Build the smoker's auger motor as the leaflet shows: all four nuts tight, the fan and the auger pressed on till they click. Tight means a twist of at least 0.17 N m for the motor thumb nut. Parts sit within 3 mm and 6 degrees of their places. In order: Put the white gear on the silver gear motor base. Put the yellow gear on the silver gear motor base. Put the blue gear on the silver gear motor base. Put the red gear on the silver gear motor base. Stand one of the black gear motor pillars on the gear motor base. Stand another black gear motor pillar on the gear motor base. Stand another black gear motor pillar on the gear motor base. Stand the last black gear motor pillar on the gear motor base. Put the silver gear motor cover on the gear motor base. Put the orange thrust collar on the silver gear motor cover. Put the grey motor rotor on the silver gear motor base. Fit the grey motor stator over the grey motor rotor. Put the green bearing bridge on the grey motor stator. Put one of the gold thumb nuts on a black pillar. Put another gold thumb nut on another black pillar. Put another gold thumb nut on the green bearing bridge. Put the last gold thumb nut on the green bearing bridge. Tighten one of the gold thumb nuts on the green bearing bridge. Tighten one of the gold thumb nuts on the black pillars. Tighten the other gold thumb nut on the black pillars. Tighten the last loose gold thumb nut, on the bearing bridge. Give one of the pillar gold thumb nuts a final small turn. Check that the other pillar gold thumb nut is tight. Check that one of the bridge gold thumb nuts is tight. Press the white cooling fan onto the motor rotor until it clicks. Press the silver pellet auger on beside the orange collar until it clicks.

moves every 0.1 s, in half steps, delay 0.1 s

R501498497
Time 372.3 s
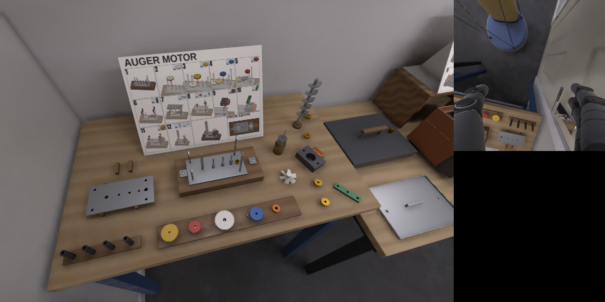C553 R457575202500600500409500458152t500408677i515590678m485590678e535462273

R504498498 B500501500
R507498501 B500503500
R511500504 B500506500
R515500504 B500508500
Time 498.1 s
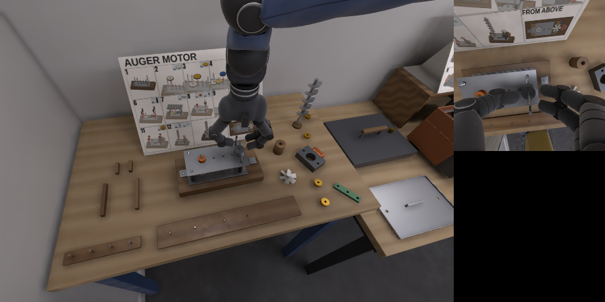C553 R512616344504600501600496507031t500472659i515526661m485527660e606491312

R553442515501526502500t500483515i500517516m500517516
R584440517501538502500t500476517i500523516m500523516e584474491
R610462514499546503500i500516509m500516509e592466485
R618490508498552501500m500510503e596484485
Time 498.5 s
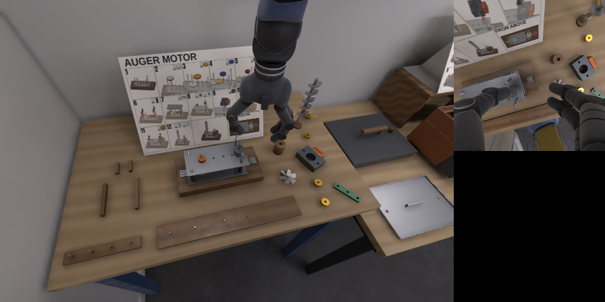C553 R526605348502600501599498485077t500450674i515549677m485549677e618486310

R616518504498554501500t500495501e603522490
R612538504498556501500t500499499e601540491
R609554508500556500500t500500499
R603562510500554500500
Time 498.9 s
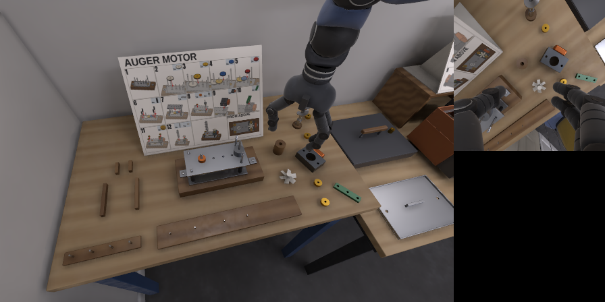C553 R551611349501600499584499446090t500443677i515555678m485555678e641487307

R596570513501548502500
R586574516501542502500
R563562513502528499500
R538544511502516499500
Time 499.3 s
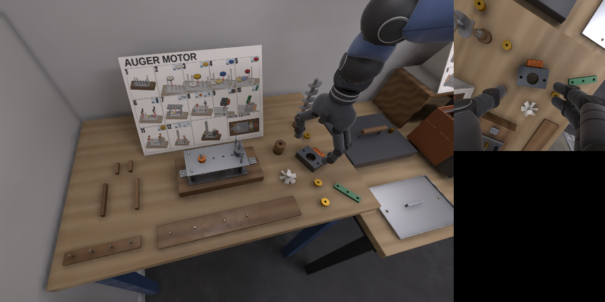C553 R572627353500600499561499421089t500443676i515555678m485555678e659499304

R516520506
R504504498500502500500
hold
hold
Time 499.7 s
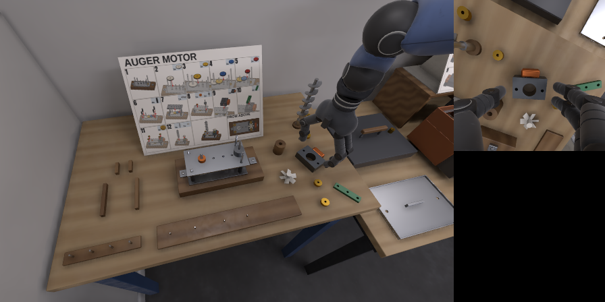C553 R575631354500600499557500418089t500443676i515555678m485555678e662503304

hold
hold
R497496499
hold
hold
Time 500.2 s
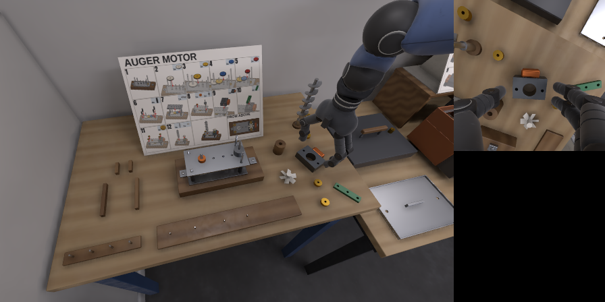C553 R575631354500600500557500418089t500443676i515555678m485555678e662503304

hold
R498514496
R498530496
R500540496
R500538496
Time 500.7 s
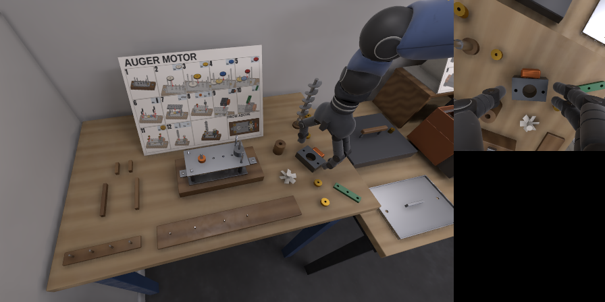C553 R575635354500600499557499418089t500443676i515555678m485555678e661505304

R500524496
R498510496
R498502496
hold
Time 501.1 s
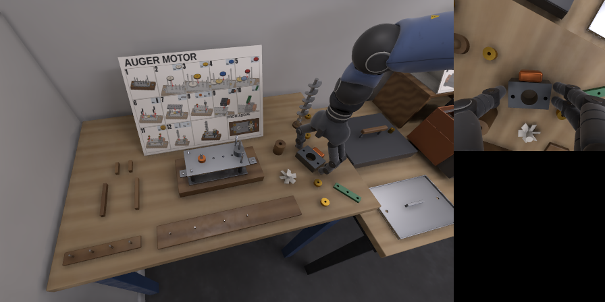C553 R575641354500600499557499418089t500443676i515555678m485555678e660508305

hold
Rt500504500i500496500m500496500
Rt500505500i500495500m500495500
Rt500505500m500495500
Rt500505500i500495500m500495500
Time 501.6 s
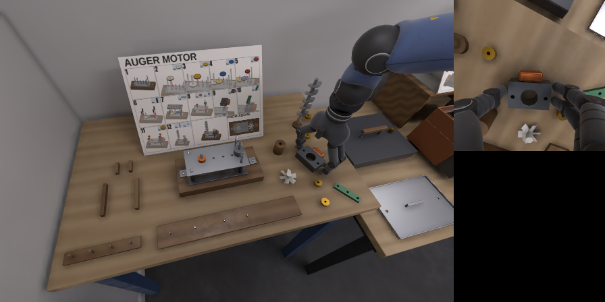C553 R575641354500600500557500418084t500446676i515552678m485553678e660508305

Rt500505500i500495499m500495500
Rt500505498i500495498m500495498
Rt500504500i500497500m500497500
R499496498t500514498i500489499m500490499
Rt500524496i500482498m500482498
Rt500527495i500479497m500479497
Rt500528495i500477497m500477497
R499494498
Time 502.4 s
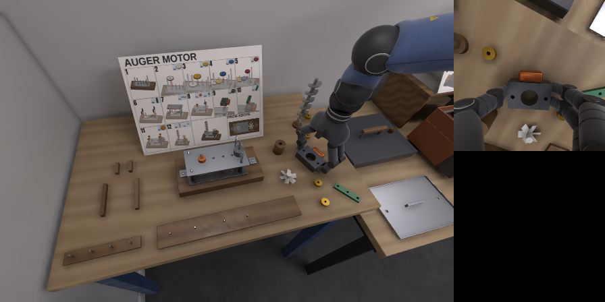C553 R575641354500600500557500418074t500452676i515548678m485548678e660508305

R498488496
R491472495
R481452493502502499500
R452428487502508499500
R423408480500514500500
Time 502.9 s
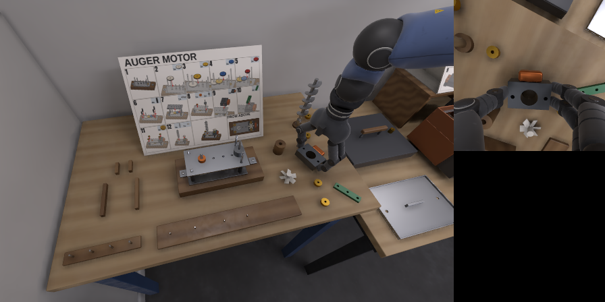C553 R573637354500600500557500418074t500451676i515548678m485548678e660506305

R402404478500518500500
R396412479499520498500e422462518
R392420479499522498500e404442515
R388424481500522500500e399438511
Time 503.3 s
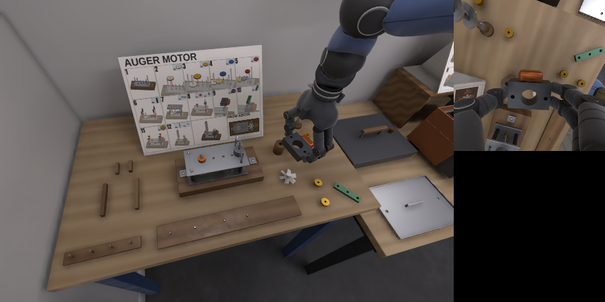C553 R554619350500600500546500411074t500451676i515548678m485548678e648499308

R384430478500520500500e401456510
R384440476498520501500e395458506
R380452478498518501500e386454501
R387466479500514500500e393472500
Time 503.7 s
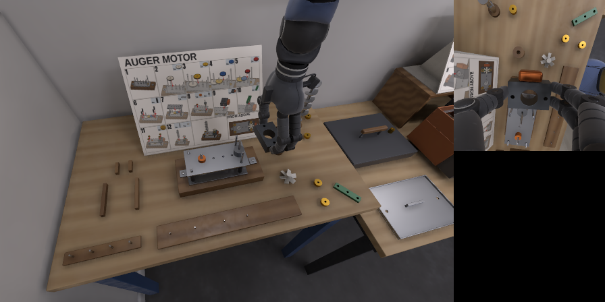C553 R529605346500600499531500405074t500451676i515548678m485548678e627486310

R425496486e429502504
R473524493e470524507
R499522498501500502500e496522506
hold
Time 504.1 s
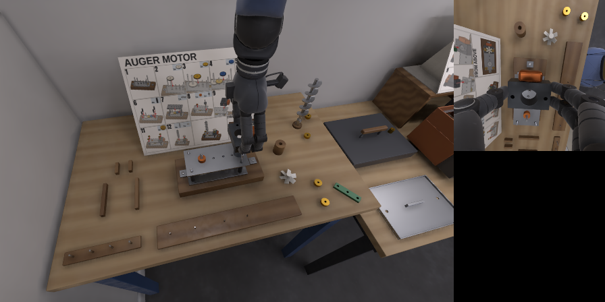C553 R513605344501600499525499403074t500451676i515548678m485548678e611484310

hold
hold
hold
hold
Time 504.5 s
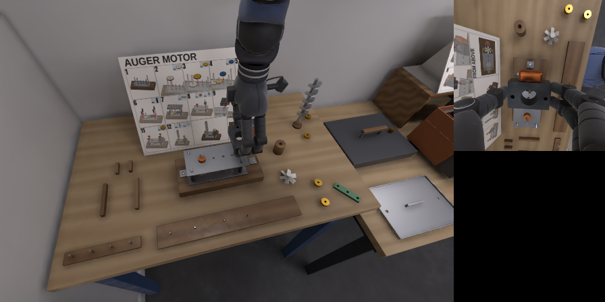C553 R513606344500600500525500403074t500451676i515548678m485548678e611485310

R501496497
R500498496501502497500
R500502496
R498504495501500497500
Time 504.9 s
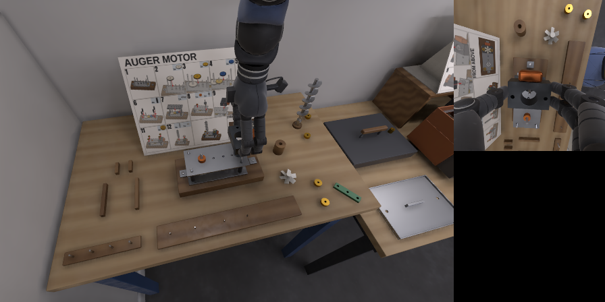C553 R513607344500600500524500403074t500451676i515548678m485548678e611485310

R498504496501500497500
R498504496
R501506497
R501506497
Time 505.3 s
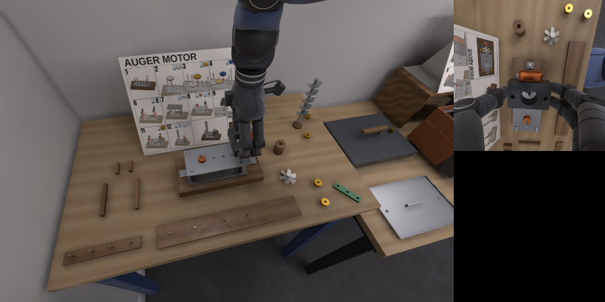C553 R513609343502600500524500403074t500451676i515548678m485548678e609486311

R499504498
R498504496
R498504496
R498506496
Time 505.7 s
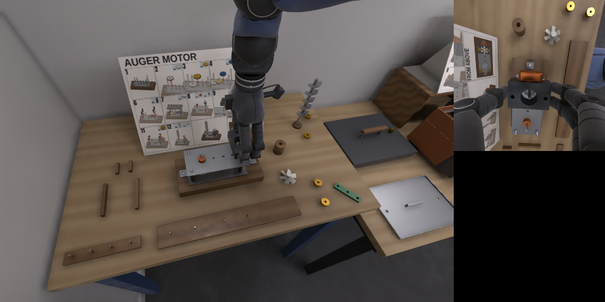C553 R513611344502600500524500403074t500451676i515548678m485548678e609487311

R498506496
R500506496
R499504498
R499504498
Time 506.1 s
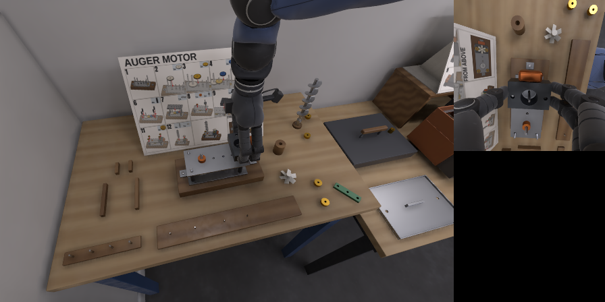C553 R513614343502600500524500403074t500451676i515548678m485548678e609489312

R498504496
R500504496
R498504496
R499506498
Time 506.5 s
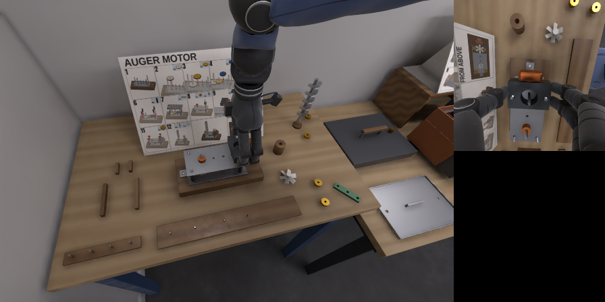C553 R513616343502600500524500403074t500451676i515548678m485548678e609490312

R499506498
R500506496
R500504496
R499504498
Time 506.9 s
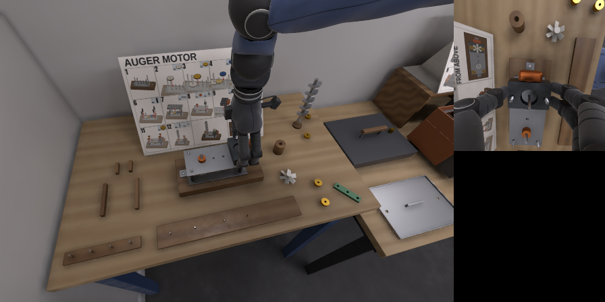C553 R513619343502600500524500403074t500451676i515548678m485548678e608492312

R499502498
R498494496
hold
R499494498
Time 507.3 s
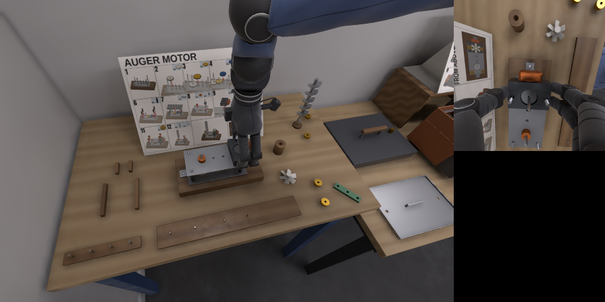C553 R513620343502600500524500403074t500451676i515548678m485548678e608493312

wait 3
R498498496t500523496i500482498m500482498
Rt500509499i500493499m500493499
Rt500499500i500501500m500501500
Rt500498500i500502500m500502500
Rt500497500i500503500m500503500
Rt500497500i500504500m500504500
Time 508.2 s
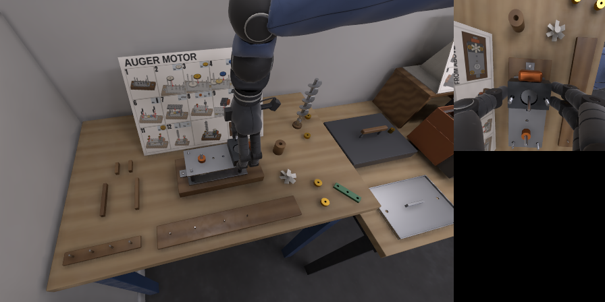C553 R513620343502600500524500403079t500448676i515550678m485550678e608493313

Rt500497500
Rt500497500i500502500m500502500
R501496497t500499500
hold
R499494498
R498480496
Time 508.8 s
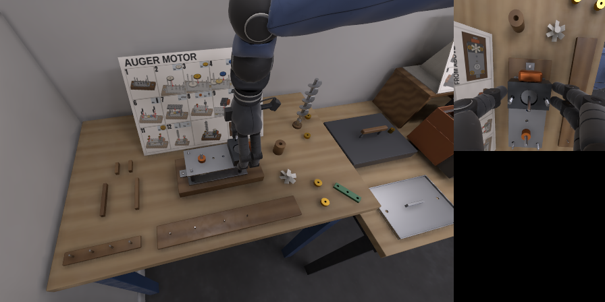C553 R513620343502600500524500403085t500446676i515553678m485553678e608493313

R498462496
R500450496
R498452496
R498468496
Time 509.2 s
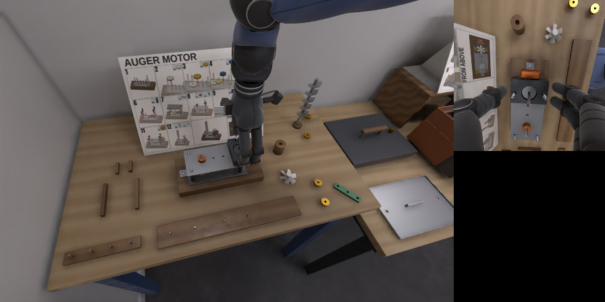C553 R513614343502600500524500403085t500446676i515553678m485553678e610490312

R499488498
hold
hold
R518496492500504500500t500504500i500497500m500497500
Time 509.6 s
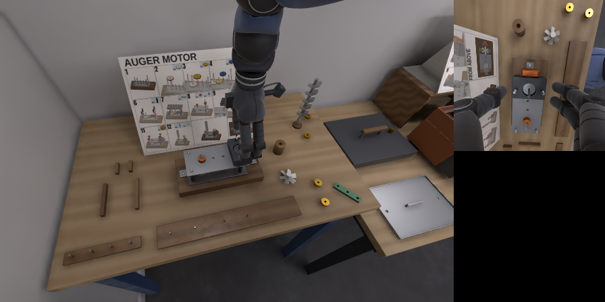C553 R513610344502600500524500403085t500446676i515553678m485553678e610488311

R544496485500508500500t500511493i500488491m500488491
R579500480498518501500t500512491e576506498
R605508474498526501500t500512487i500488485m500487485e603512495
R619516472498534501500t500512488i500488489m500488489e617522491
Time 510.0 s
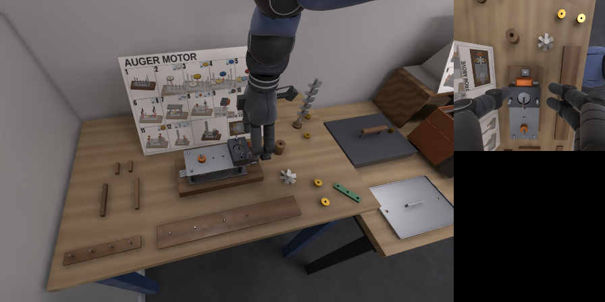C553 R522610341502600500517499401064t500455671i515542672m485542671e620488311

R621520471496538500500t500510491i500489492m500489492e619528486
R618522470494542501500i500490497m500491497e614532481
R617526471496544500500m500494499e616536476
R617530471496544500500t500502500e614538470
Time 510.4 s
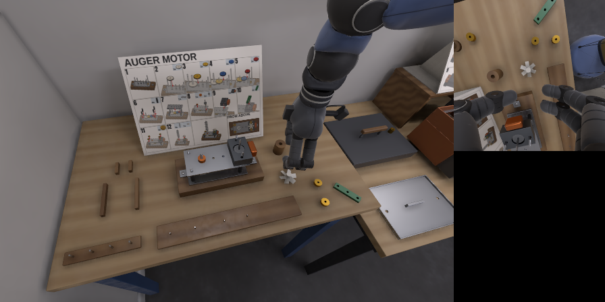C553 R548615335500600497489497401039t500468659i515529661m485529661e646492307

R617534471496544500500t500503501e613540464
R614538470496542500500e611540459
R612544471496540502500t500497503i500497499m500496499e608544453
R607550474496536502500t500502500i500500499m500499500
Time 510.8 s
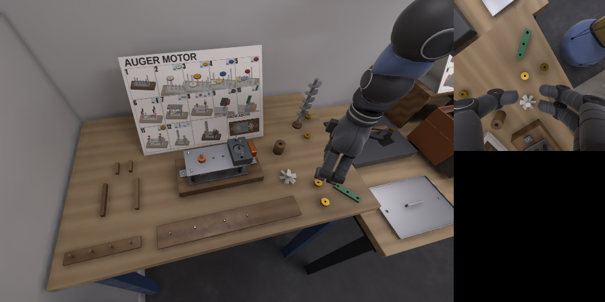C553 R574623329498600495457495410032t500471659i515526660m485526660e671500299

R600554474496530502500
R572548480498520501500i500501500m500502500
R539536489500512500500
R513520494m500501500
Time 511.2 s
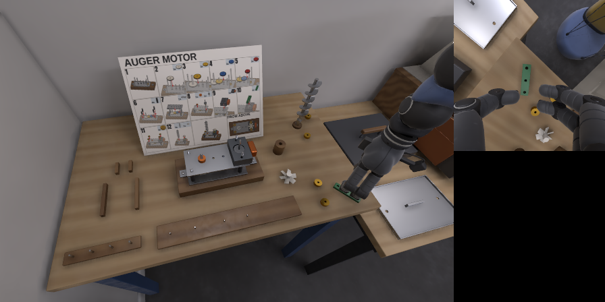C553 R595634324495600494438492422030t500472659i515525660m485525660e691509289

R503504497
hold
hold
hold
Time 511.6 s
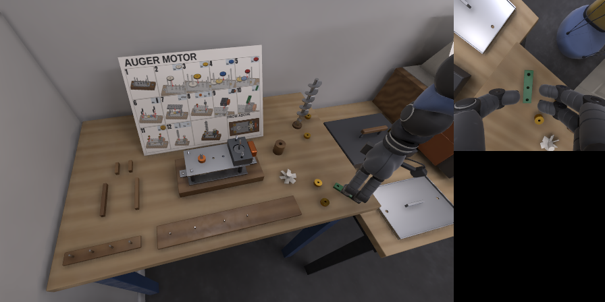C553 R597637324495600494437492423030t500473659i515525660m485526660e692511288

hold
R497514499
R497532499e493508508
R499540498
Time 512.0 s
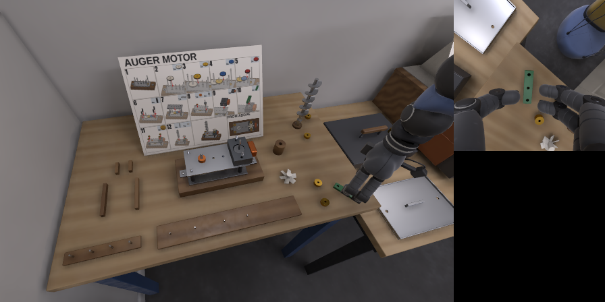C553 R597638324495600494437492423030t500473659i515525660m485526660e692512288

R499534498
R501522497
R498508496
R498500496
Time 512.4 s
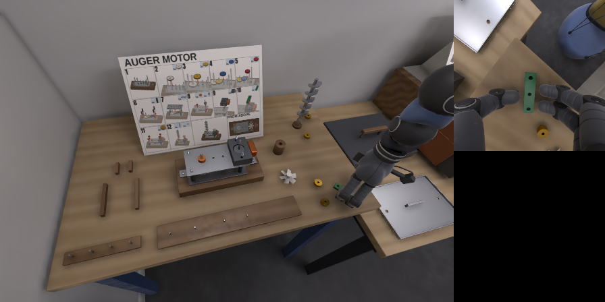C553 R597646324496600493437492423030t500473659i515525660m485526660e690514290

hold
hold
R499500498
R499504498
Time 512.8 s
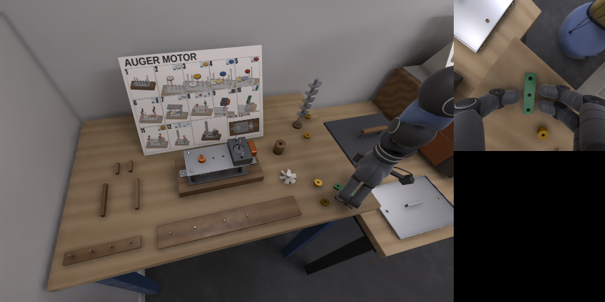C553 R597647324495600494437492423030t500473659i515525660m485526660e690514290

R501508497
R499496498
R498494496
hold
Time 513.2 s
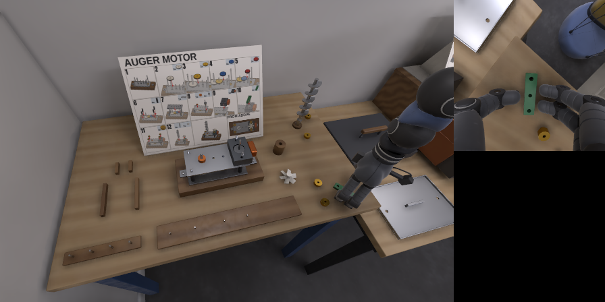C553 R597647324495600494437493423030t500473659i515525660m485526660e690514290

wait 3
Rt500502500i500499500m500499500
Rt500505500i500495500m500495500
hold
Rt500504500i500495500m500495500
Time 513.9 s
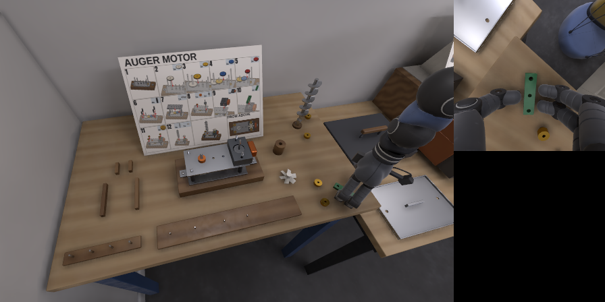C553 R597647324495600494437492423025t500476659i515523660m485523660e690514290

Rt500503500i500495500m500495500
Rt500503500i500496500m500495500
Rt500503499i500495500m500495500
Rt500504499i500495500m500495500
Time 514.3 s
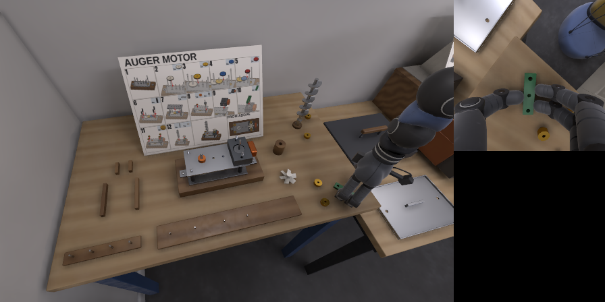C553 R597647324495600494437492423016t500479659i515518660m485518660e690514290

Rt500500499i500500499m500500499
R501500497t500501499i500499499m500499499
Rt500502498
R498498496t500503499i500498500m500497500
R498498496
hold
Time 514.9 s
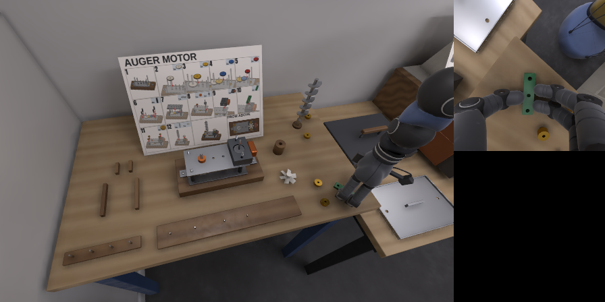C553 R597647324495600494437492423014t500480658i515516660m485516660e690514290

Rm500498499
hold
Ri500498499
hold
R499496498
R499490498
R499484498
R498478496
R487474499500502500500
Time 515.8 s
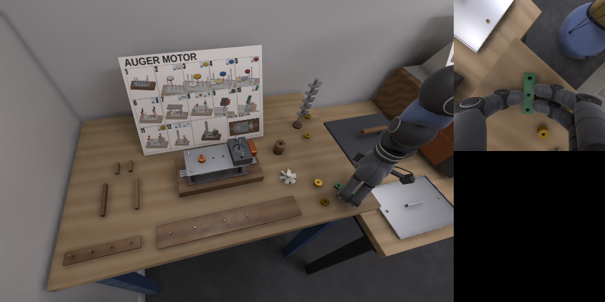C553 R597646324495600494437492423013t500481658i515516659m485516660e690514289

R469468505500506500500
R438456513500510500500
R410440519501516497500e429470541
R393432525501522497500e416466547
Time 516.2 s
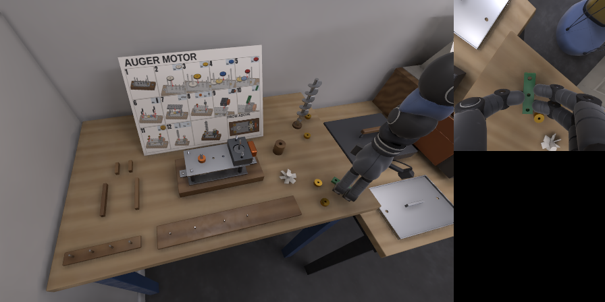C553 R590639326495600494434492426013t500481658i515516659m485516660e686512292

R386430525501526497500e411468545
R388434524501528497500e407472542
R385438523502530499500e401472538
R383442527502530499500e398472536
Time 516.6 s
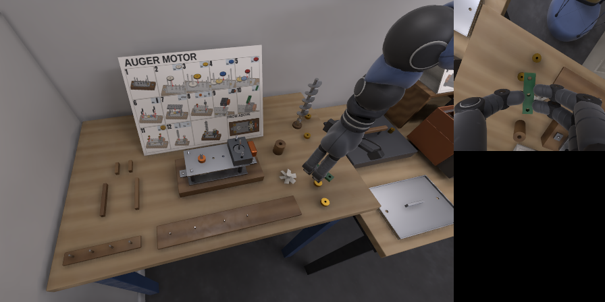C553 R566625332496600496421494439013t500481658i515516659m485516660e667504302

R380446526501530497500e390468533
R380450526501528497500e382454525
R382452525502528499500e381456519
R382460525502526499500e382476516
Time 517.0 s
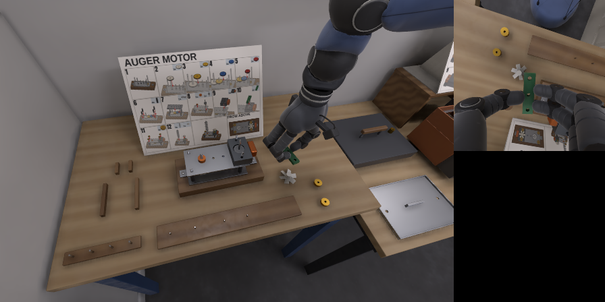C553 R541614339497600497409496459013t500481658i515516659m485516660e642495309

R381464528502522499500e381492514
R398476522502516499500e397500510
R425488514502510499500
R461496507
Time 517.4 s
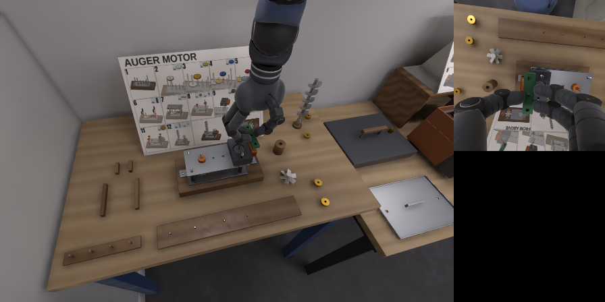C553 R516607345498600498403497474013t500481658i515516659m485516660e617491312

R487496499503502501500
R499498498
hold
hold
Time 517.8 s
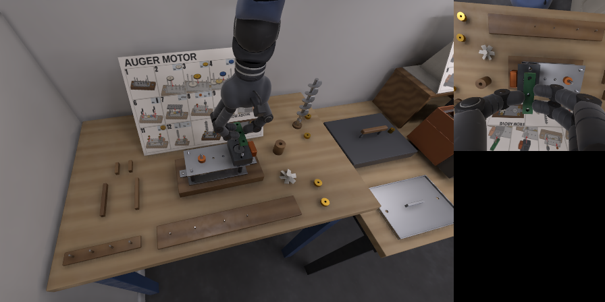C553 R511607346498600499403497477013t500481658i515516659m485516660e612491312

hold
R498496496
R500496491e496496500
R501496487e495488498
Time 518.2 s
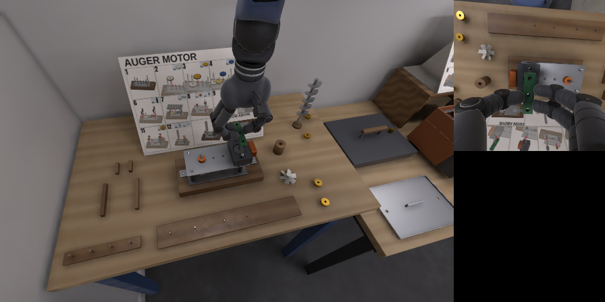C553 R511607346498600499403497476013t500481658i515516659m485516660e612491312

R500496485e492488497
R500496485e492488497
R501498487499498498500e492490497
R500500491
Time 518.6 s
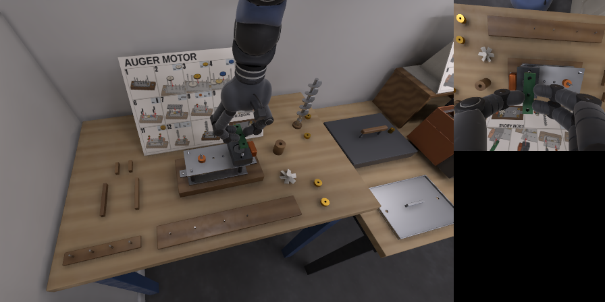C553 R511607344498600499403498477013t500481658i515516659m485516660e612487311

R499504494
R498504496
R498508496
R498508496
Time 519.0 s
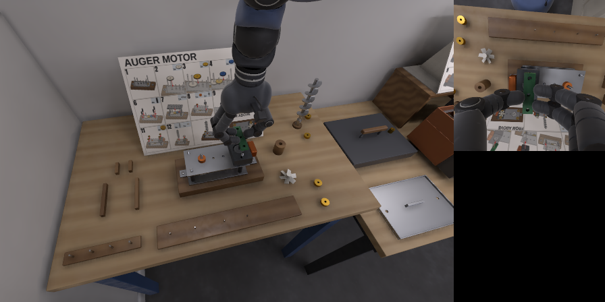C553 R511608343499600499403498476013t500481658i515516659m485516660e611487311

R499508498
R499508498
R498510496
R498508496
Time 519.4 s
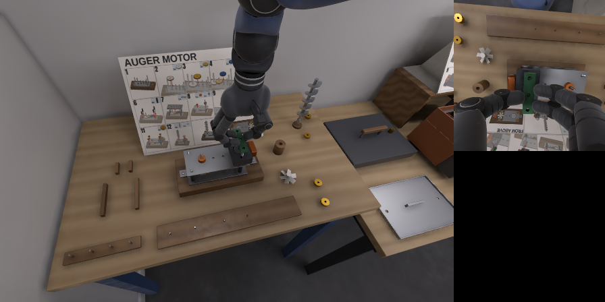C553 R511611343499600498403498476013t500481658i515516659m485516660e611489312

R499508498
R499508498
R500508496i500497499m500497499
R500508496
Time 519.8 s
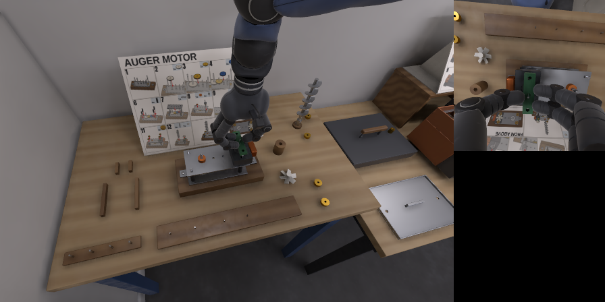C553 R511613343499600498403498476013t500481658i515516659m485516660e610490312

R499508498
R499508498
R498508496
R500508496
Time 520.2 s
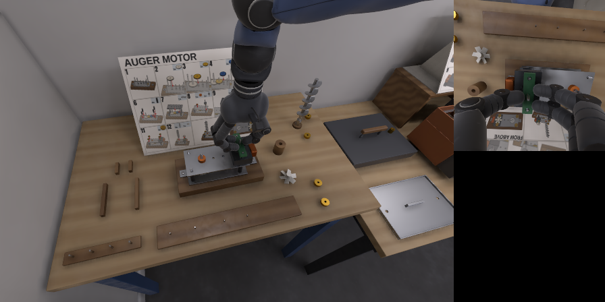C553 R511616343499600498403498476013t500480659i515515659m485515660e610492312

R498508496
R498508496
R498508496
hold
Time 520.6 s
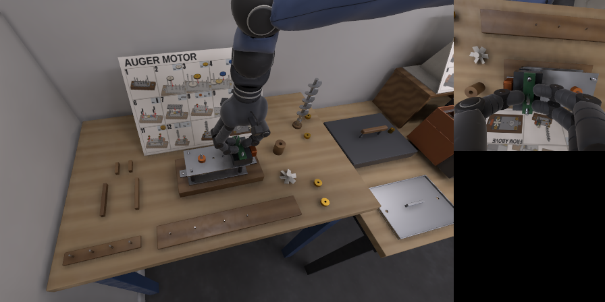C553 R511618343499600498403498476013t500480659i515515659m485515660e610493313

R499496498
hold
hold
hold
hold
